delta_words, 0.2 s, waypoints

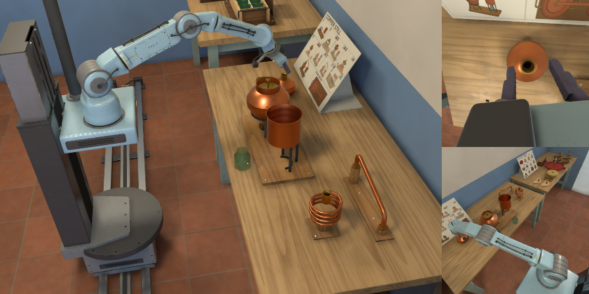R 208 1060 1894, 46 87 20, 40 0 -91, 51. Base. Camera 1176, -3 62 78, 100 6 0

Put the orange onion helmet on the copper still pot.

R down 8 near 1 B500500500
